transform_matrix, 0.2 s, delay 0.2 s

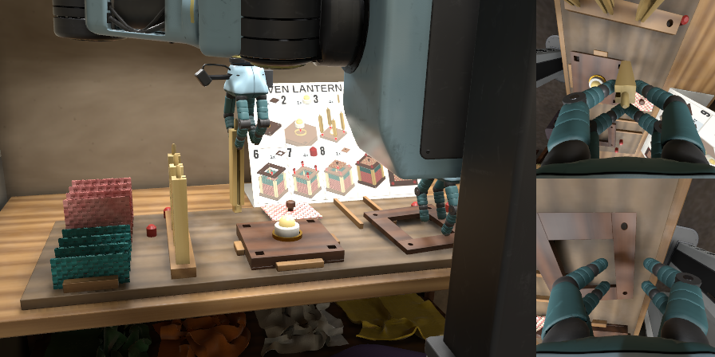R 350 -113 69, 2 0 -100, -98 -19 -2, 46, tips 19 -31 131, 19 31 131, -19 31 131, -19 -31 131. L 456 232 205, 1 1 -100, 97 24 1, 16, tips 18 16 131, 19 -16 131, -19 -6 127, -19 6 127. Base. Camera -502 333 414, 95 -14 -28, -15 -99 0
right matrix: 0.187 -0.982 0.022 0.350 -0.982 -0.187 0.002 -0.113 0.002 -0.023 -1.000 0.069; gripper: 0.046; thumb: 0.019 -0.031 0.131; index: 0.019 0.031 0.131; middle: -0.019 0.031 0.131; ring: -0.019 -0.031 0.131
left matrix: -0.241 0.970 0.008 0.456 0.970 0.241 0.012 0.232 0.010 0.010 -1.000 0.205; gripper: 0.016; thumb: 0.018 0.016 0.131; index: 0.019 -0.016 0.131; middle: -0.019 -0.006 0.127; ring: -0.019 0.006 0.127
base: 0.000 0.000 0.000

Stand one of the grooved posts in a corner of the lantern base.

right matrix: 0.187 -0.982 0.022 0.350 -0.982 -0.187 0.002 -0.114 0.002 -0.022 -1.000 0.069
left matrix: -0.063 0.998 0.000 0.443 0.998 0.063 0.011 0.214 0.011 0.001 -1.000 0.191; gripper: 0.001; thumb: 0.018 0.005 0.127; index: 0.019 0.001 0.124; middle: -0.019 -0.001 0.125; ring: -0.019 0.001 0.125
